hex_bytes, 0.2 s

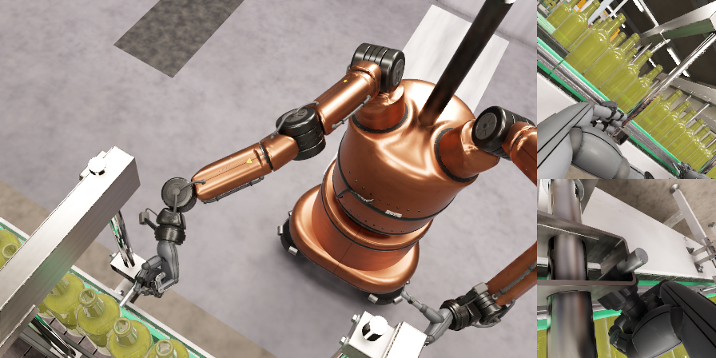R -145 1121 338, -64 -7 -77, 57 63 -53, 0, tips 14 28 100, 16 37 98, 5 39 58, -9 37 47. L 388 1089 294, -94 -15 30, 30 -1 95, 81, tips 13 10 103, 18 -89 104, 3 -89 105, -11 -90 102. Camera 2102, 9 87 48, 99 -10 0

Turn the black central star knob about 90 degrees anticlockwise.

7C78007AC800800800FFF8077E88037F88108198008008008008008007FF7FB801800800800000800800800800800800800800800800800800
